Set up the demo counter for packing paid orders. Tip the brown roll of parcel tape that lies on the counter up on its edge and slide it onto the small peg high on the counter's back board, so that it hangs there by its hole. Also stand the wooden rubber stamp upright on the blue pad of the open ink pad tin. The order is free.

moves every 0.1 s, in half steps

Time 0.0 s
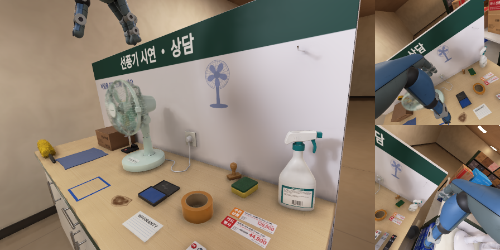C513 R558430316500600500568500573154t526483696i537667699m507668700r478668694e488412208 L444456405500600500432500427154t527517696i537333698m507332700r478331694e331426333

R499500493 L500496494t500499500i500501500m500501500r500501500
L505508493t500496501i500504501m500505500r500505500
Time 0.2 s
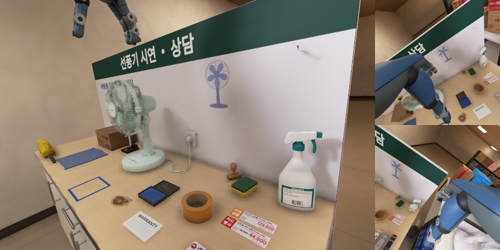C513 R558430316500600500568500573154t526483696i537667699m507668700r478668694e488412208 L444456405500600500432500427154t527516697i537334699m507333700r478332694e331426333

L513524491500502500500t500495501i500506501
L526550487500506500500t500495501m500505500r500505500
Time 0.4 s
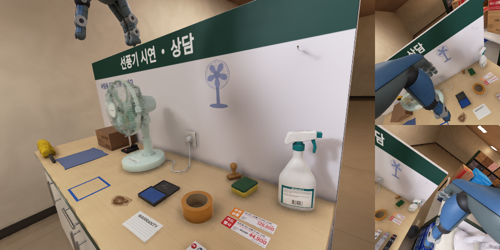C513 R558430316500600500568500573154t526483696i537667699m507668700r478668694e488412208 L445458404500600500431500427149t527513697i537339700m507337700r478336694e331426333

L538576482500512500500t500494501m500499500r500503500
L551598479500522500500t500499500m500502500e510540539
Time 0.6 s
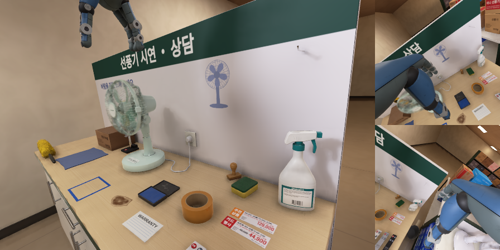C513 R558430316500600500568500573154t526483696i537667699m507668700r478668694e489412208 L448464403500600500429500429145t527509698i537340700m507337700r478338694e331427334

L558612475500532500500e513552550
R498498494 L563620471500540500500e518560556
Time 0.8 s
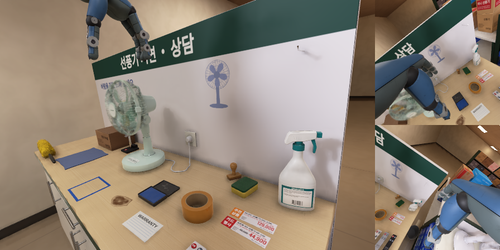C513 R558430316500600500568500573154t526483696i537667699m507668700r478668694e489412208 L453473402499600500423499436145t527510698i537340700m507339699r478339694e331431337

L564626470499544499500e522564558
L564626470499546499500e528568558
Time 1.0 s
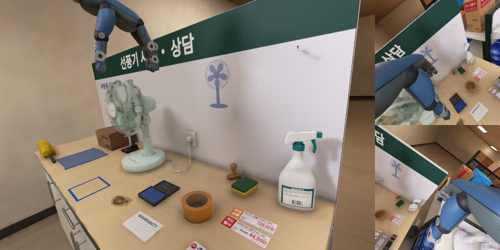C513 R558430317500600500568500573154t526483696i537667699m507668700r478668694e488412208 L458484400498600500416499446145t527511698i537340700m507339699r478339694e331435341

L565626471499546496500e535570557
L564626473499546496500e539574556
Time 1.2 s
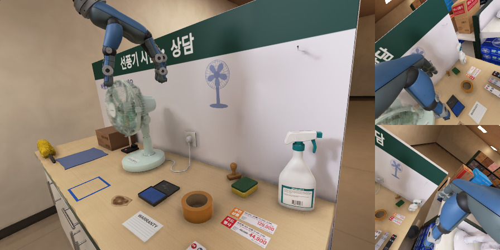C513 R558430316500600500568500573154t526483696i537667699m507668700r478668694e488412208 L463494398499600501410499457145t527511698i537340700m507339699r478339694e333440345

L565628471499546496500e546576555
L565628471499544499500e555578553
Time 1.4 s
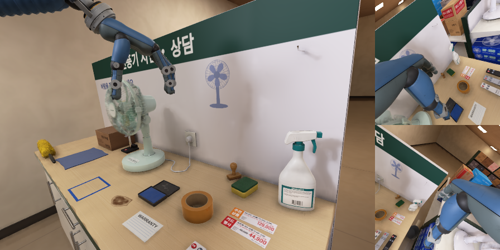C513 R558430316500600500568500573154t526483696i537667699m507668700r478668694e488412208 L467502397499600500406499466145t527511698i537340700m507339699r478339694e336445349

L567628473500544497500
L565628474500544497500
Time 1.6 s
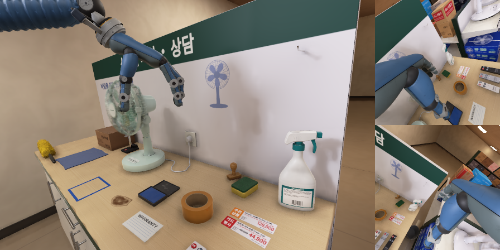C513 R558430316500600500568500573154t526483696i537667699m507668700r478668694e488412208 L474514394499600501402499481145t527511698i537340700m507339699r478339694e340450353

L565628474500546497500
L565628471499546496500
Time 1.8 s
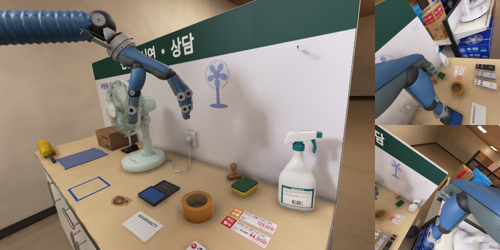C513 R558430316500600500568500573154t526483696i537667699m507668700r478668694e488412208 L478522393499600501400499491145t527511698i537340700m507339699r478339694e344456356

L564628473497544497500e585596539
L564628473500544497500e590602535
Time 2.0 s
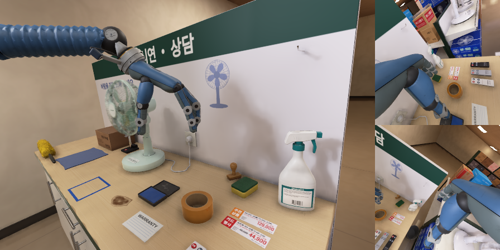C513 R558430316500600500568500573154t526483696i537667699m507668700r478668694e488412208 L484535391499600500400499507145t527511698i537340700m507339699r478339694e350462359

L562630474500544497500
L561632475500544497500
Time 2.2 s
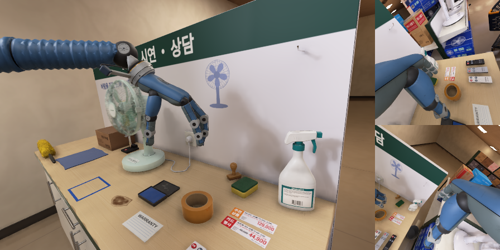C513 R558430316500600500568500573154t526483696i537667699m507668700r478668694e488412208 L488543389499600500401499516145t527511698i537340700m507339699r478339694e356469361

L558634475500544497500
L554634476500540497500
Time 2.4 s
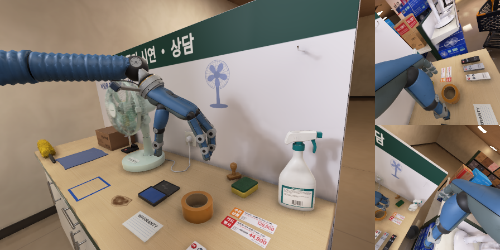C513 R558430316500600500568500573154t526483696i537667699m507668700r478668694e488412208 L494556387499600500405499532145t527511698i537340700m507339699r478339694e364477363

L550636477500536497500
L541632480501528499500e591600497
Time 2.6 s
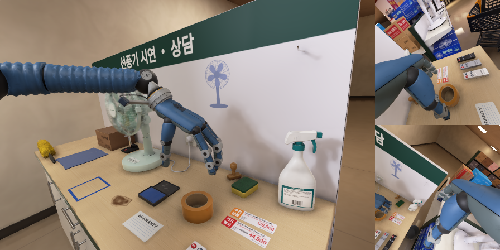C513 R558430316500600500568500573154t526483696i537667699m507668700r478668694e488412208 L498567386499600499409500541145t527511698i537340700m507339699r478339694e371484363

L532624485501518499500e573594494
L522604489
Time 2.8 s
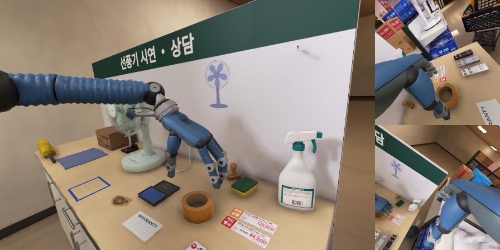C513 R558430317500600500568500573154t526483696i537667699m507668700r478668694e488412208 L500577385499600499411500546145t527511698i537340700m507339699r478339694e376491363

L510582491
L503554495
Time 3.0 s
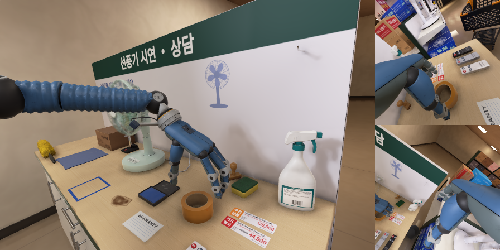C513 R558430317500600500568500573154t526483696i537667699m507668700r478668694e488412208 L501584385499600499412500547145t527511698i537340700m507339699r478339694e378495363

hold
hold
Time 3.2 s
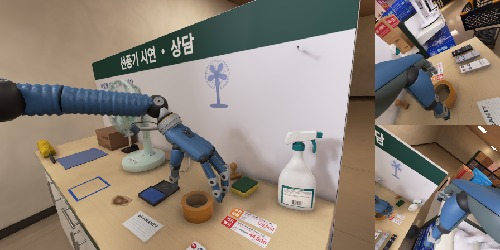C513 R558430316500600500568500573154t526483696i537667699m507668700r478668694e488412208 L501587385500600500412500547145t527511698i537340700m507339699r478339694e379497363

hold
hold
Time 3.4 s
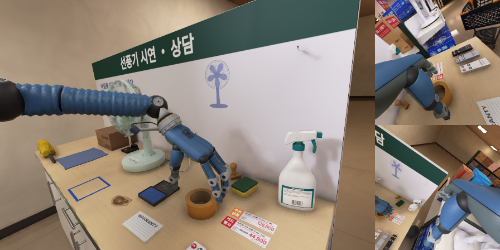C513 R558430316500600500568500573154t526483696i537667699m507668700r478668694e488412208 L501587385500600500412500547145t527511698i537340700m507339699r478339694e378497363

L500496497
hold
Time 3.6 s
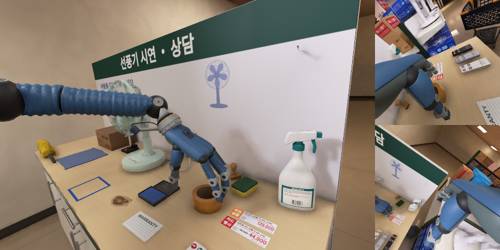C513 R558430316500600500568500573154t526483696i537667699m507668700r478668694e488412208 L501587385500600500411500547145t527511698i537340700m507339699r478339694e378497363

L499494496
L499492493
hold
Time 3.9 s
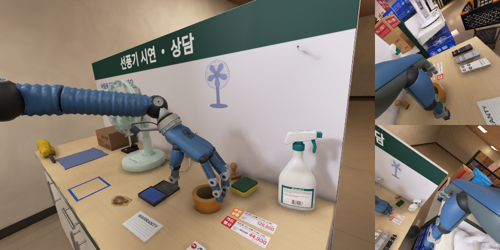C513 R558430316500600500568500573154t526483696i537667699m507668700r478668694e488412208 L501587385500600500411500547145t527511698i537340700m507339699r478339694e378497363

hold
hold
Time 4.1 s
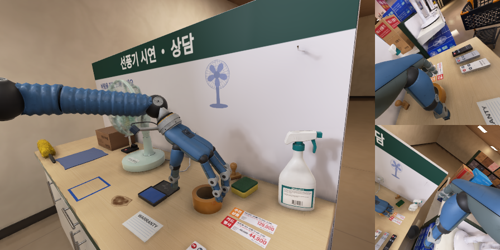C513 R558430316500600500568500573154t526483696i537667699m507668700r478668694e488412208 L501586384500600500411500546145t527511698i537340700m507339699r478339694e378497363

hold
L512496511t499495500i500505500m500505500r500505500
L525496526
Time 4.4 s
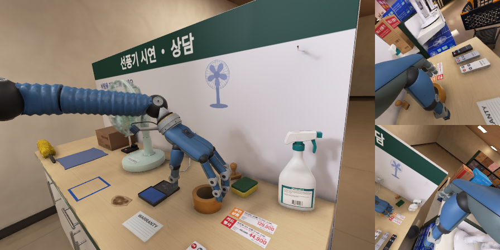C513 R558430316500600500568500573154t526483696i537667699m507668700r478668694e488412208 L501586385500600500411500547142t527509698i537341700m507341699r478340694e378497363

L540496542t500498500i500499500m500501500r500504500
L545502548t500493501i500502500m500502500
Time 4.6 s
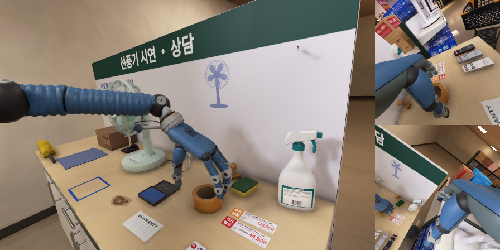C513 R558430316500600500568500573154t526483696i537667699m507668700r478668694e488412208 L504586388500600499412500547137t526506698i537343700m507343699r478343694e384498361

L541518541t500499500i500502500
L532538530503500500500
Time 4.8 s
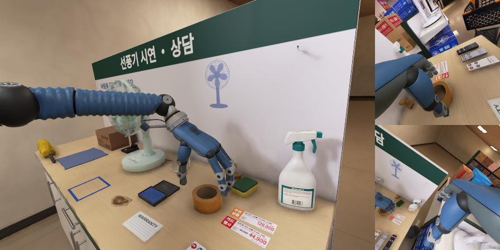C513 R558430317500600500568500573154t526483696i537667699m507668700r478668694e488412208 L507587391500600499412501547133t526503698i537345700m507344699r478344694e391502358

L518558514
L507568505
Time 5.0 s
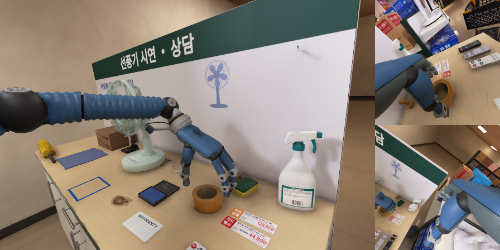C513 R558430316500600500568500573154t526483696i537667699m507668700r478668694e488412208 L511591394500600498412501547134t526505698i537345700m507345699r478344694e397505356

L499566499
L496554496
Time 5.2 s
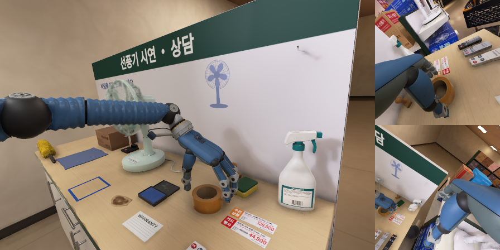C513 R558430316500600500568500573154t526483696i537667699m507668700r478668694e488412208 L511597395500600499412500547134t526505698i537345700m507345699r478344694e399509355

L496536493
hold
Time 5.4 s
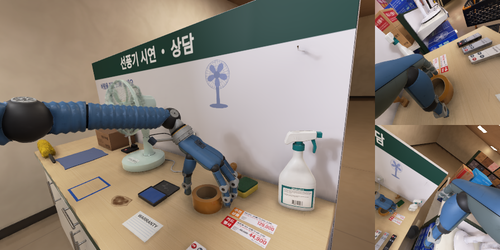C513 R558430316500600500568500573154t526483696i537667699m507668700r478668694e488412208 L511600395500600499412500547134t526505698i537345700m507345699r478344694e399511355

hold
hold
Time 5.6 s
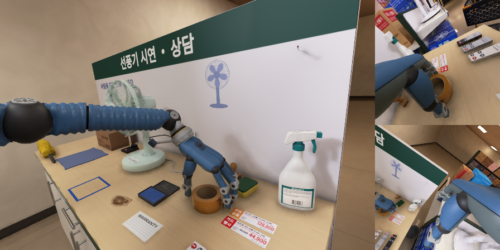C513 R558430316500600500568500573154t526483696i537667699m507668700r478668694e488412208 L511602395500600500412500547134t526505698i537345700m507345699r478344694e399511355

hold
Lt500495500i500504500m500504500r500504500
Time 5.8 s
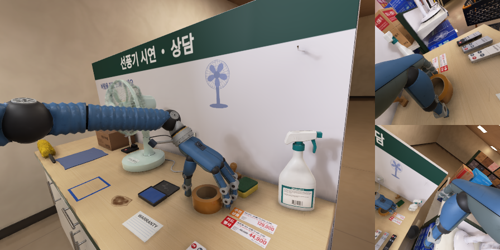C513 R558430316500600500568500573154t526483696i537667699m507668700r478668694e488412208 L511602395500600500412500547134t526505698i537345700m507345699r478344694e399511355

Lt500487500i500512500m500512500r500512500
Lt500487500i500511500m500512500r500512500
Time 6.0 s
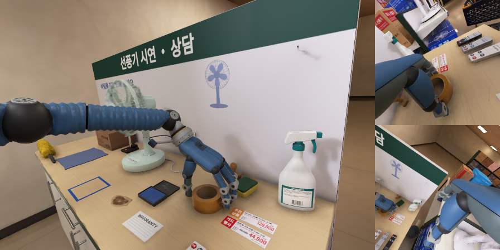C513 R558430316500600500568500573154t526483696i537667699m507668700r478668694e488412208 L511602395500600500412500547122t526499698i537351700m507350699r478349694e399511355

Lt500488500i500511500m500512500r500512500
Lt500489500i500511500m500512500r500512500
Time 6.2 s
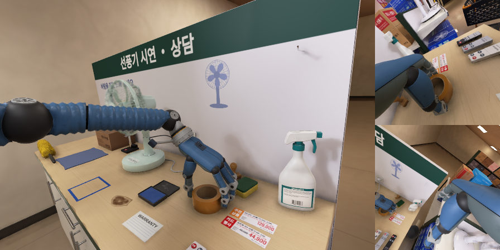C513 R558430316500600500568500573154t526483696i537667699m507668700r478668694e488412208 L511602395500600500412500547109t527492698i537357700m507357699r478356694e399511355

Lt500490500i500511500m500511500r500511500
Lt500498500i500498500m500499500r500502500
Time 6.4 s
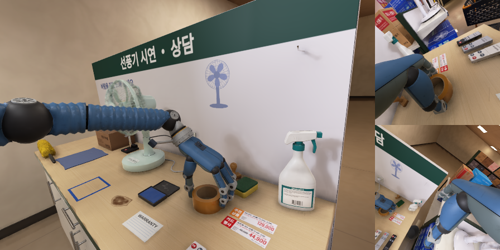C513 R558430316500600500568500573154t526483696i537667699m507668700r478668694e488412208 L511602395500600500412500547099t527488698i537365700m507363700r478366694e399511355

Lt500491500i500499500m500499499
Lt500484500i500503500m500501499
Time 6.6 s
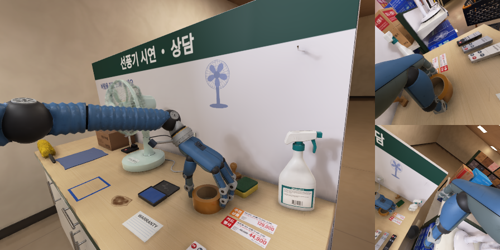C513 R558430316500600500568500573154t526483696i537667699m507668700r478668694e488412208 L511602395500600500412500547100t527487698i537362700m507360700r478365694e399511355

Li500506500m500505500
Lt500484500i500511500m500510500r500504500
hold
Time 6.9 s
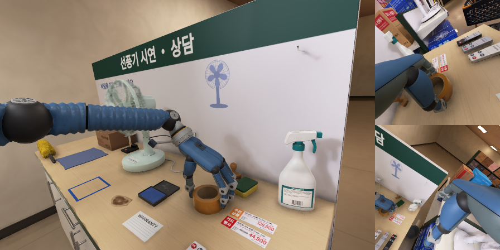C513 R558430316500600500568500573154t526483696i537667699m507668700r478668694e488412208 L511602395500600500412500547098t527485698i537363700m507360700r478365694e399511355

hold
hold
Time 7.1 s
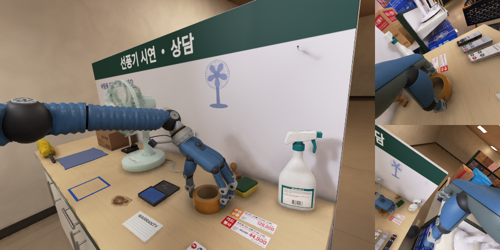C513 R558430316500600500568500573154t526483696i537667699m507668700r478668694e488412208 L511602395500600500412500547097t526486698i537364700m507361700r478368694e399511355

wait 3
L495496494
hold
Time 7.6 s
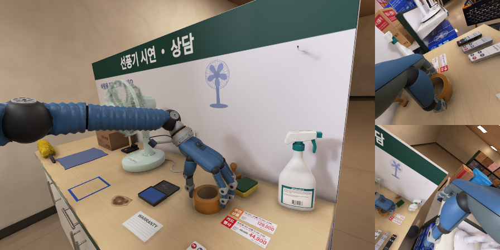C513 R558430316500600500568500573154t526483696i537667699m507668700r478668694e488412208 L511602395500600500412500547097t526486698i537364700m507361700r478368694e399511355

hold
L495496494
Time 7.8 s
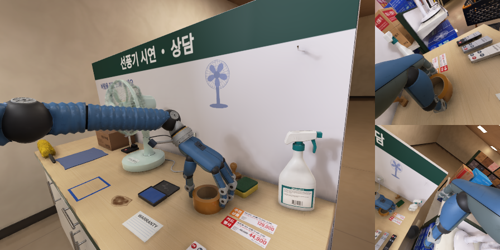C513 R558430316500600500568500573154t526483696i537667699m507668700r478668694e488412208 L511602395500600500412500547097t526486698i537364700m507361700r478368694e398511355

hold
hold
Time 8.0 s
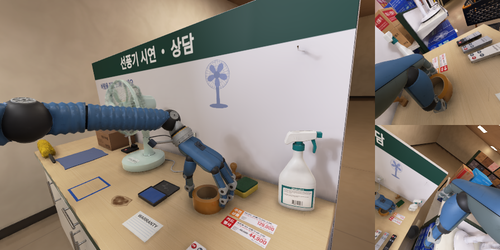C513 R558430316500600500568500573154t526483696i537667699m507668700r478668694e488412208 L510602395500600500412500547097t526486698i537364700m507361700r478368694e398511355

hold
L498476494
L498454494
